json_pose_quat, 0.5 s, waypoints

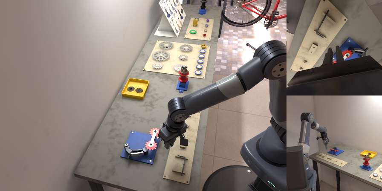R 481 -225 101, 8 -9 -99, 99 12 7, 13. Base. Camera 838 255 929, -34 -66 -67, -87 49 -4
{"arm": {"position": [0.481, -0.225, 0.101], "rotation": [0.061, 0.664, 0.745, -0.009], "gripper": 0.013}, "base": [0.000, 0.000, 0.000]}

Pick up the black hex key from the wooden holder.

{"arm": {"position": [0.456, -0.194, 0.101], "rotation": [0.074, 0.231, 0.969, -0.051]}, "base": [0.000, -0.001, 0.000]}
